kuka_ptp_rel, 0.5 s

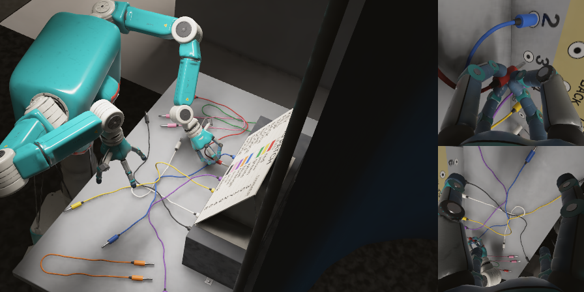R joints 135 107 -105 138 115 -89 -81, 292 -348 302, 18 0 -98, -69 71 -12, 126, tips 0 -73 123, 73 0 123, 0 73 123, -73 0 123. L joints 103 16 -114 91 40 -52 -20, 548 -31 69, 72 -19 -67, 64 57 52, 10, tips 0 8 118, 16 0 122, 0 -16 122, -4 0 116. Torso joints 465. Base. Camera 590 -1265 1513, -2 67 -74, 98 18 13

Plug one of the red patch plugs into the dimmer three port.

R: PTP_REL {A1 -0.03, A2 0.05, A3 -0.03, A4 -0.02, A5 -0.04, A6 0.01, A7 -0.07}
L: PTP_REL {A1 -2.20, A2 -2.49, A3 -0.37, A4 -5.54, A5 0.52, A6 1.92, A7 -1.73}
L: GRIP(0.0)
